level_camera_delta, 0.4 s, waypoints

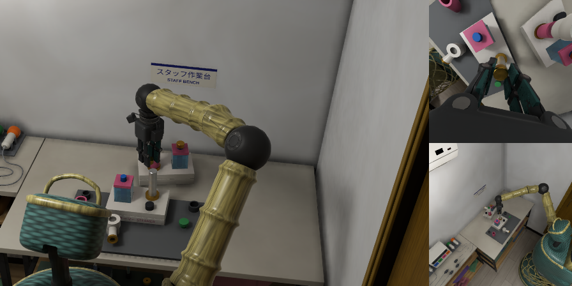R -121 1254 1622, 1 100 1, 74 -1 67, 27. Camera 1481, 4 59 81, 100 -7 0

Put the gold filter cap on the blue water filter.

R428523487500523501490
